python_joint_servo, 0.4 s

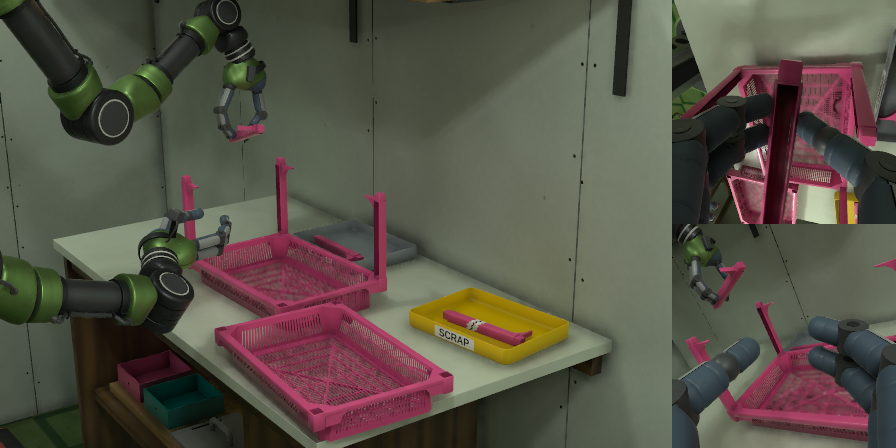R joints -30 -12 83 119 -68 -22, 410 121 208, 66 74 15, 74 -60 -29, 32, tips 0 -25 145, 12 24 146, -12 24 147. L joints 37 26 95 19 -99 165, 514 495 272, -18 -22 -96, 96 18 -22, 13, tips 0 15 146, 12 -15 147, -12 -15 146. Torso joints 732. Base. Camera 253 -1589 758, 20 93 -31, 98 -22 -2
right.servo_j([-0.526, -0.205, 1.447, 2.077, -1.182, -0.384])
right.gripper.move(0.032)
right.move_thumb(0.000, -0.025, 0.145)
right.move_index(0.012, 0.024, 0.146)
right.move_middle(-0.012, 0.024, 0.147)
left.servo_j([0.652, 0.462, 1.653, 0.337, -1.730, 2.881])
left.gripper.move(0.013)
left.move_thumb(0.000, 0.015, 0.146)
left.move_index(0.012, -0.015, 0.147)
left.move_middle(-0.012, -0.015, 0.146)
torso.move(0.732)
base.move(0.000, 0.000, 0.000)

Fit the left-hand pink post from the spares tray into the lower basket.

right.servo_j([-0.567, -0.122, 1.387, 2.089, -1.136, -0.383])
left.servo_j([0.607, 0.438, 1.602, 0.458, -1.808, 2.881])
left.gripper.move(0.000)
left.move_thumb(0.000, 0.005, 0.142)
left.move_index(0.012, -0.004, 0.143)
left.move_middle(-0.012, -0.007, 0.144)
